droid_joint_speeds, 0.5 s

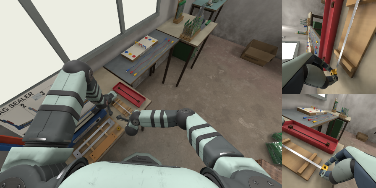R joints 55 -2 78 83 57 80 25, 427 89 28, 30 41 -86, 81 -58 1, 3, tips 13 27 104, 13 49 105, 6 37 55, -8 34 49. L joints 97 3 -6 93 -12 43 -51, 542 254 29, 30 40 -87, -81 58 -1, 2, tips 13 -29 104, 13 -51 105, 6 -37 55, -8 -34 50. Torso joints 839. Base. Head 4 57. Camera 125 6 758, 54 4 -84, 7 -100 0

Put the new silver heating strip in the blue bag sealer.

[-0.10, 0.05, 0.28, 0.10, 0.23, 0.15, -0.04, 1.00, 0.000, 0.000, 0.000, 0.000, 0.000, 0.000, 0.000, 0.001, -0.002, 0.000, 0.003, -0.005, 0.14, -0.01, -0.02, 0.13, -0.01, -0.01, -0.01, 0.99, 0.000, 0.000, 0.000, 0.000, 0.000, 0.000, 0.000, -0.002, -0.003, -0.001, -0.003, -0.005, 0.000, 0.000, 0.000, 0.000, 0.00, 0.00]
